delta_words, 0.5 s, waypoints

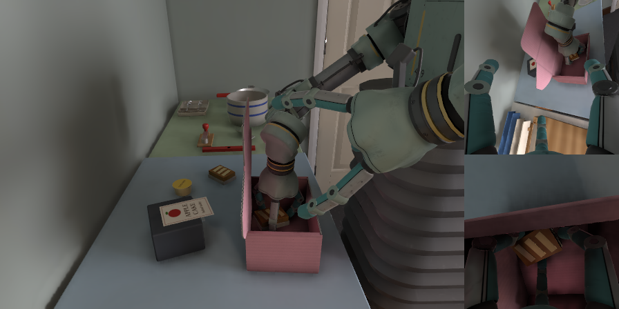R 83 485 630, -4 99 15, 71 14 -69, 62, tips 0 -40 147, 33 19 147, -33 20 146. L 106 187 377, -47 56 68, 87 14 48, 142, tips 0 82 147, 71 -41 147, -71 -41 147. Base. Camera 509, -2 44 90, 100 5 0

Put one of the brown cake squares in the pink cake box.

R right 1 up 20 tipaway 0 open 7t500499500i503502500m493502500 L right 0 tipaway 0 B500500500
